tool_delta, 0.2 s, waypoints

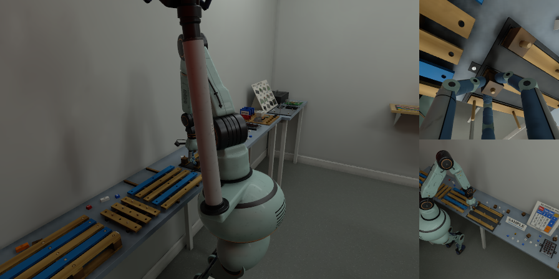R -81 587 1169, 7 99 10, 53 -12 84, 23, tips 0 -15 143, 20 8 145, -20 8 145. Base. Camera 1433, -1 37 93, 100 2 0

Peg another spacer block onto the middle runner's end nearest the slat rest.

R499498510500500500485t500504498i484495493m517497493 B500500500
